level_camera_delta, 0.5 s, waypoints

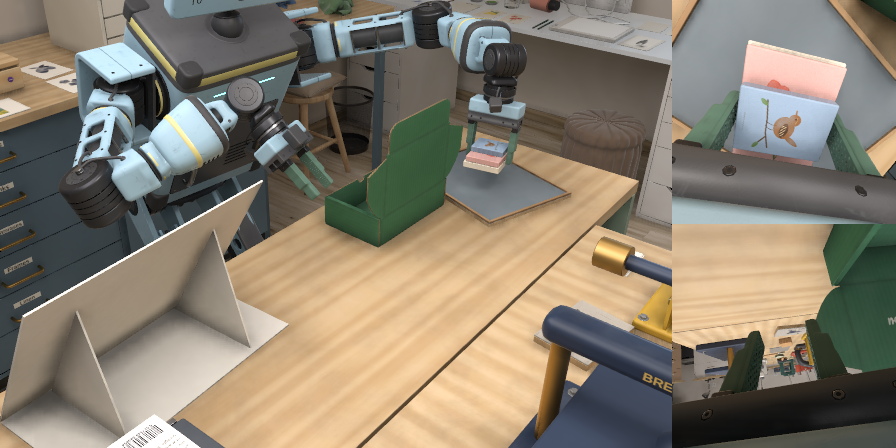R -32 656 1222, 65 68 -33, 45 0 89, 42. L 338 727 1505, -7 99 -11, -87 0 49, 80. Base. Camera 808, 0 52 86, 100 0 0

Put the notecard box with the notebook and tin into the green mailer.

R499500500500500500500 L423478541500435499496 B500500500
